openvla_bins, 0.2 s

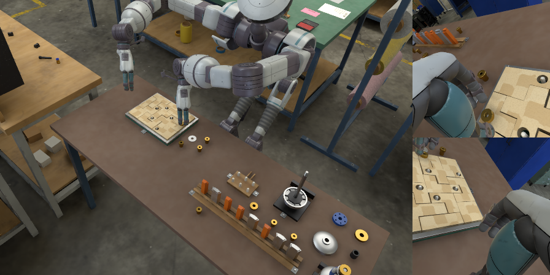R -400 -294 1772, -5 67 74, 9 74 -67, 79, tips 21 8 153, 30 108 155, 6 107 155. L -124 -99 1673, -8 68 73, -18 -73 66, 38, tips 22 -28 153, 30 -86 155, 6 -87 155. Base. Camera 1243, 6 -68 -73

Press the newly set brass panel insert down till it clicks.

128 128 128 128 128 128 170 128 128 128 128 128 128 128 128 128 130 120 136 129 129 127 82 128 127 128 128 128 128 128 128 128 128 128 128
